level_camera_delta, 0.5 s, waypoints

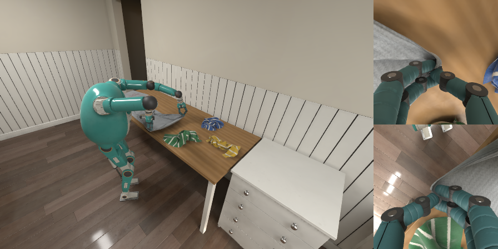R -288 773 1153, 0 100 0, 6 0 100, 0, tips 0 -3 141, 12 7 145, -12 4 144. L 6 772 1455, 26 96 6, 97 -25 -4, 0, tips 0 1 142, 12 -8 146, -12 -1 144. Base. Camera 1666, 2 52 85, 100 -5 0

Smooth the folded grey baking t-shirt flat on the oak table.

R494510493499493500500t500516491i500484492m500487493 L507509507500496495500t500483490i500519491m500513493 B500500500
